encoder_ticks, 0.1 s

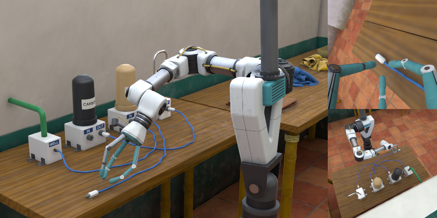R joints 96 15 -100 108 -113 38 28, 429 274 53, 17 70 -70, -16 -68 -72, 29, tips 0 -21 200, 18 10 199, -18 11 199. Torso joints 291. Camera -509 1387 758, 51 -80 -31, -84 -54 0
3140,2219,909,3279,768,2475,2368,29,0,-21,200,18,10,199,-18,11,199,291

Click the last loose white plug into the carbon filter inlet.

3133,2181,895,3225,789,2452,2335,29,0,-21,200,18,11,200,-18,11,199,291
